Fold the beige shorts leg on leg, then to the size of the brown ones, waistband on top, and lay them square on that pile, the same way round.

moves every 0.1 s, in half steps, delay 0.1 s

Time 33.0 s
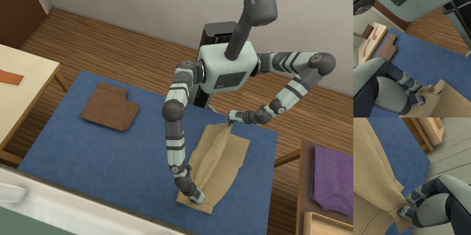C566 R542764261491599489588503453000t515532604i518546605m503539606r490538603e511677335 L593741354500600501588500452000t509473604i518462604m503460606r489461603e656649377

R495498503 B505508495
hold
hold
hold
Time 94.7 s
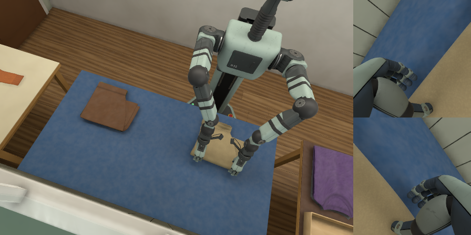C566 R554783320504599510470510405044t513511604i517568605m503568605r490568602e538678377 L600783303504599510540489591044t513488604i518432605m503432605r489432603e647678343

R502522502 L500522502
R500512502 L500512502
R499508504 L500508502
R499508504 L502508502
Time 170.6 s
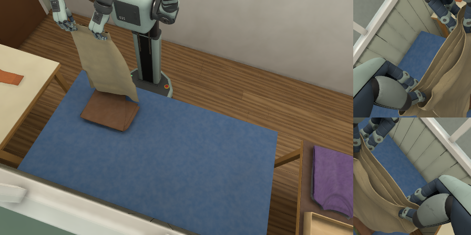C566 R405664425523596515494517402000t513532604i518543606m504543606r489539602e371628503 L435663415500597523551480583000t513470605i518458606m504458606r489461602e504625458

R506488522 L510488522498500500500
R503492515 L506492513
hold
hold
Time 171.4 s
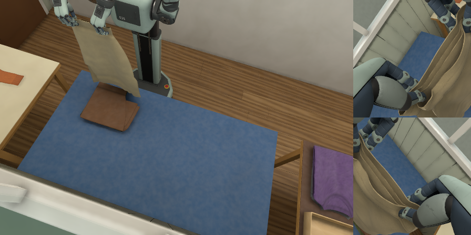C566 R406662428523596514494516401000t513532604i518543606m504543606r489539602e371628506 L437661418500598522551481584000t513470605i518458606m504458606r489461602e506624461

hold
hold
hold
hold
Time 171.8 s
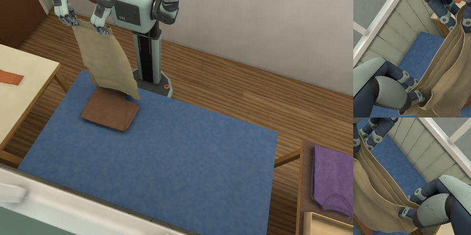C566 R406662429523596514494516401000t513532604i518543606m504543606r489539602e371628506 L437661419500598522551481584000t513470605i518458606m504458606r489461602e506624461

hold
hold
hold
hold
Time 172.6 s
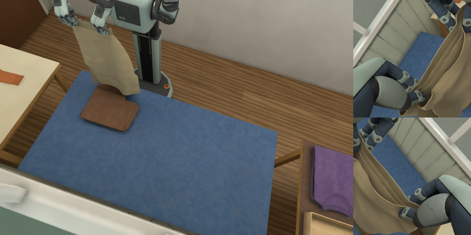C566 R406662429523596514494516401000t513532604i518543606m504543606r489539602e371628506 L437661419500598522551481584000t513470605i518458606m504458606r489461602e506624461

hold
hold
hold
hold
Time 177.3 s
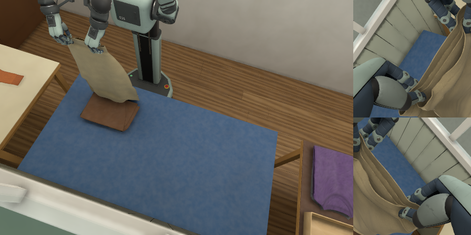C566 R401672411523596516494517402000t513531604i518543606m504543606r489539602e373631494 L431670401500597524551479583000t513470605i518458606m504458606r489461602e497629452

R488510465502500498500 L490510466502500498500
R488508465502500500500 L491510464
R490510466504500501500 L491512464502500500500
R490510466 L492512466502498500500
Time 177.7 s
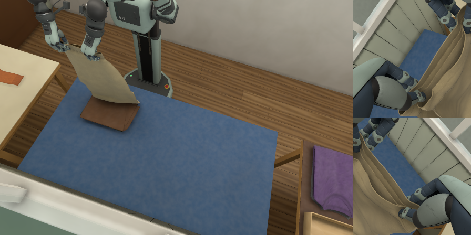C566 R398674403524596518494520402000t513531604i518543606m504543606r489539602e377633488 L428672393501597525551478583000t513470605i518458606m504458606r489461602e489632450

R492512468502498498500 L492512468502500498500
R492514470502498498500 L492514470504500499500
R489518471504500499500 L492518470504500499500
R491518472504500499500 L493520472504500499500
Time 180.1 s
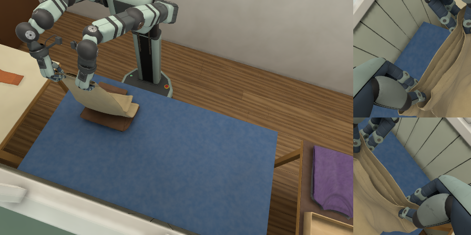C566 R391692381525593528495530405000t513531604i518543606m504543606r489539602e392654461 L421691371503593535550468581000t513470605i518458606m504458606r489461602e468659436

hold
R500498508
hold
hold
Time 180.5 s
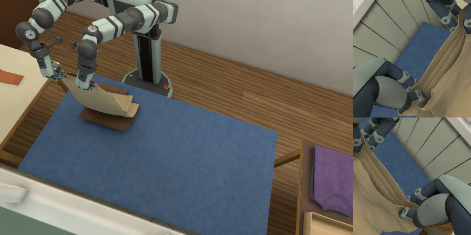C566 R391692382525593528495530405000t513531604i518543606m504543606r489539602e392653462 L421691371503593535550468581000t513470605i518458606m504458606r489461602e468659436

hold
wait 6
B506505500
B516513500
B522518500
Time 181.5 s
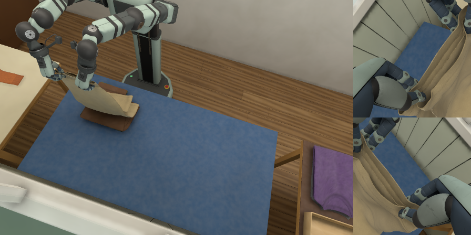C566 R391691381525593527495529404000t513531604i518543606m504543606r489539602e392653461 L421690371503594535550468581000t513470605i518458606m504458606r489461602e468659435

B518516500
B509508500
hold
hold
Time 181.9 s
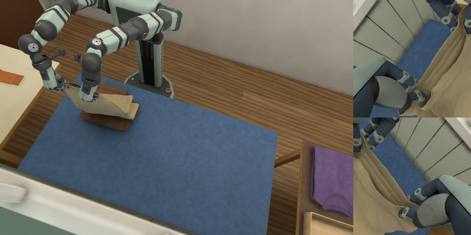C566 R396693369525593529495531405000t513531604i518543606m504543606r489539602e396654452 L426692359502593537550467580000t513470605i518458606m504458606r489461602e472659427

hold
hold
hold
hold
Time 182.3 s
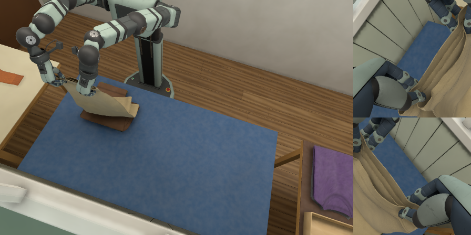C566 R394691374525593527495529404000t513531604i518543606m504543606r489539602e395653453 L424690364503594535550469581000t513470605i518458606m504458606r489461602e471659427

hold
hold
hold
R500498510
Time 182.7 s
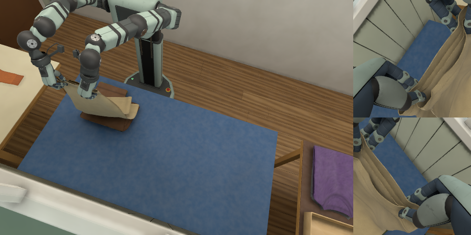C566 R395692372525593528495530405000t513531604i518543606m504543606r489539602e396653453 L425691362503593535550468581000t513470605i518458606m504458606r489461602e471659427

L503502505
hold
hold
hold
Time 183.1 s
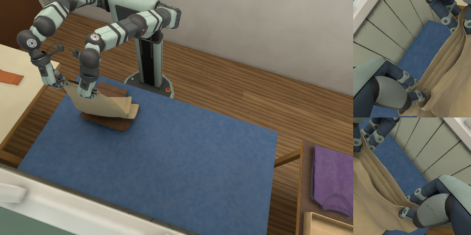C566 R394692372525593528495530405000t513531604i518543606m504543606r489539602e396654453 L425691362503593536550468581000t513470605i518458606m504458606r489461602e471659427

hold
hold
hold
hold
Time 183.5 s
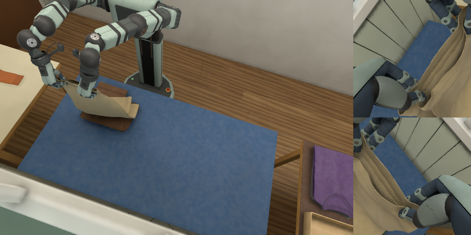C566 R394692373525593528495530405000t513531604i518543606m504543606r489539602e396653453 L425691362503594535550468581000t513470605i518458606m504458606r489461602e471659427

hold
hold
hold
hold
hold
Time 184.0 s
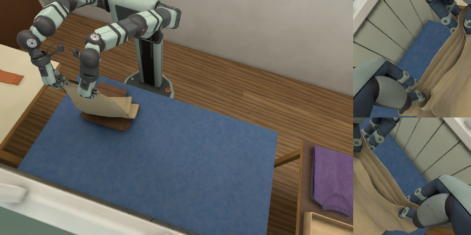C566 R394692372525593528495530405000t513531604i518543606m504543606r489539602e396653453 L425691362503593535550468581000t513470605i518458606m504458606r489461602e471659427

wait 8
R504496513 L506496513
R506490522 L508490522e514470511
R504486529498500500500 L511486529498500502500e522458514
R506484532496500501500 L510484533496500501500e524460515
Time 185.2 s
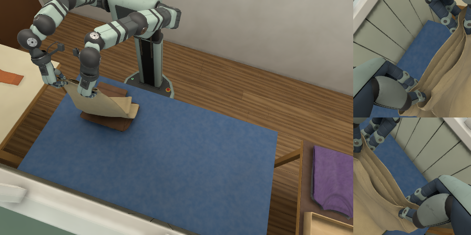C566 R395691374525593528495530405000t513531604i518543606m504543606r489539602e395651454 L425690363503593536550468580000t513470605i518458606m504458606r489461602e473655428

R506486532 L510486534
R506486532498500502500 L510484533498500500500
R508484532 L508484530498500500500
R508482534498500500500 L508484532496500501500
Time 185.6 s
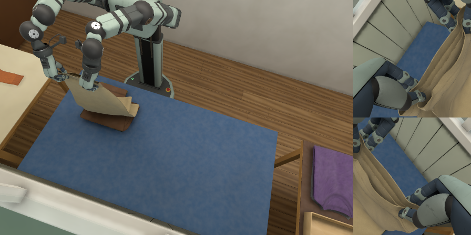C566 R396688379525593526495528404000t513531604i518543606m504543606r489539602e389645460 L427687369502594534550470581000t513470605i518458606m504458606r489461602e479646432

R508482534496500499500 L510482534
R507482536 L511480537498502500500
R507480538498500502500 L511480537496502499500
R507480538498500502500 L511480537496500501500
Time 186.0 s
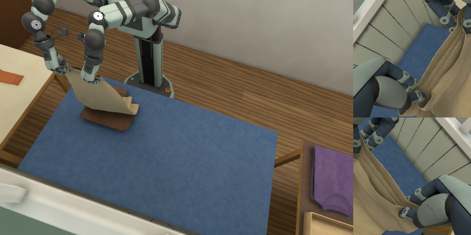C566 R398685386525594523495525403000t513531604i518543606m504543606r489539602e383640467 L428684376502595531551472582000t513470605i518458606m504458606r489461602e485639435

R509480538496500499500 L511478537
R509480538496500499500 L511478539498500500500
R507478538 L511478539496500499500
R506476540498500502500 L511478539
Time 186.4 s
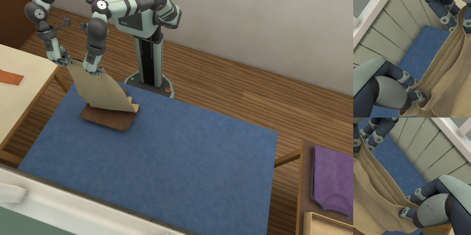C566 R399681393525595521495523403000t513531604i518543606m504543606r489539602e378637475 L430679383502596529551474582000t513470605i518458606m504458606r489461602e492634439

R508476540e481494523 L511476539498500502500e521490508
R510478541498500500500 L511476539498500502500
R509478538496500499500 L511476537498500500500
R509478538496500501500 L511476539496500499500
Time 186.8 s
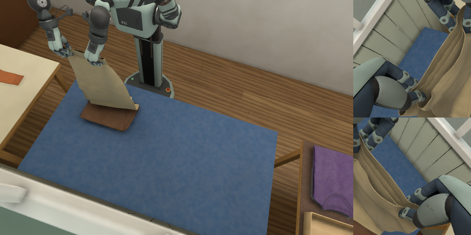C566 R401676401524595519495521402000t513531604i518543606m504543606r489539602e374635481 L432675391501596527551477583000t513470605i518458606m504458606r489461602e498630442

R508478540 L510476541
R510478541498500502500 L512478541498500502500
R509478538 L513478537498500502500
R509478538498500500500 L513478537
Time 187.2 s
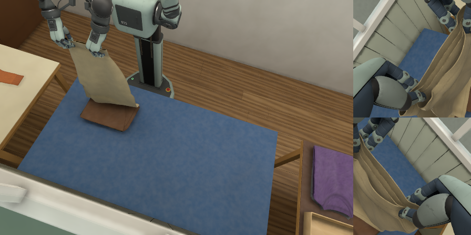C566 R403672409523596517494519402000t513532604i518543606m504543606r489539602e371633488 L433670399501597525551479583000t513470605i518458606m504458606r489461602e503627446

R509478538498500500500 L511478537498500500500
R507480538498500502500 L509480536498500500500
R507482536498500502500 L511482537498500502500
R509484536 L512482535498500502500
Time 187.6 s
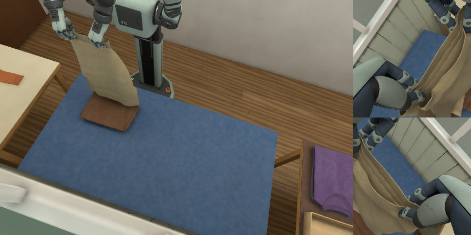C566 R405668416523596515494517402000t513532604i518543606m504543606r489539602e370631494 L435666406500597523551480584000t513470605i518458606m504458606r489461602e507625450

R510486534 L512484533
R508486532 L512486533
R508488532500500500500 L510488531
R508488532 L510488531
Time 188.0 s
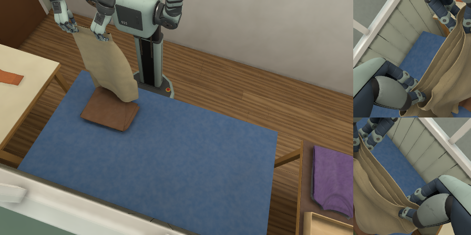C566 R407665423523596514494516401000t513532604i518543606m504543606r489539602e369630499 L437663413499598522551482584000t513470605i518457606m504458606r489461602e510623454

R506490530 L511490529
R507490528 L511492527
R507492526 L510492524
R506492522 L510492522i497525485
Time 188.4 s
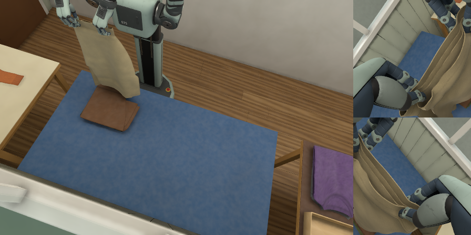C566 R408663429523596514494516401000t513532604i518543606m504543606r489539602e368630503 L439661419499598522551482584000t513470605i518457606m504458606r489461602e513622457

R503496515 L507496516
hold
hold
R500498500 L502498498
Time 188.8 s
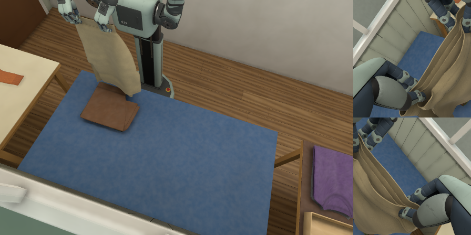C566 R409662432523596514494516401000t513532604i518543606m504543606r489539602e368630505 L439660422499598522551482584000t513469605i518457606m504458606r489461602e514622458

hold
hold
hold
hold
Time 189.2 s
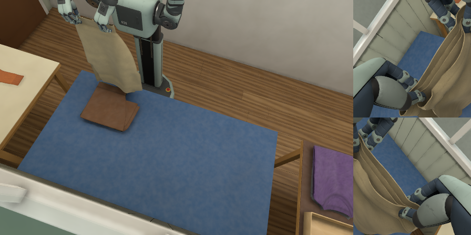C566 R409662432523596514494516401000t513532604i518543606m504543606r489539602e368630505 L439660422499598522551481584000t513469605i518457606m504458606r489461602e514622458

hold
hold
hold
hold
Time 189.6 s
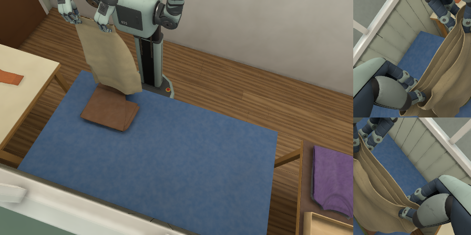C566 R409662432523596514494516401000t513532604i518543606m504543606r489539602e368630505 L439660422499598522551482584000t513469605i518457606m504458606r489461602e514622458

hold
hold
hold
hold
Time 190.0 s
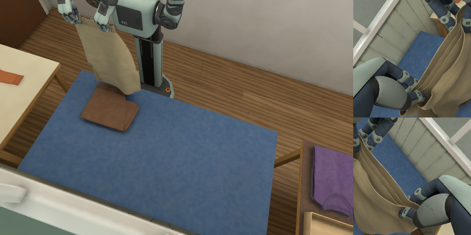C566 R409662432523596514494516401000t513532604i518543606m504543606r489539602e368630505 L439660422499598522551482584000t513469605i518457606m504458606r489461602e514622458

hold
hold
hold
hold
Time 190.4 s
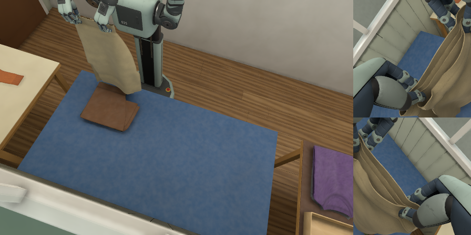C566 R409662432523596514494516401000t513532604i518543606m504543606r489539602e368630505 L439660422499598522551482584000t513469605i518457606m504458606r489461602e514622458

hold
hold
hold
hold
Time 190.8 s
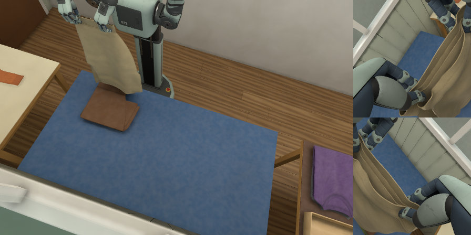C566 R409662432523596514494516401000t513532604i518543606m504543606r489539602e368630505 L439660422499598522551482584000t513469605i518457606m504458606r489461602e514622458

hold
hold
hold
hold
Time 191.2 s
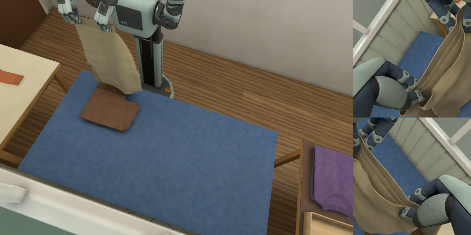C566 R409662432523596514494516401000t513532604i518543606m504543606r489539602e368630505 L439660422499598522551482584000t513469605i518457606m504458606r489461602e514622458

hold
hold
hold
hold
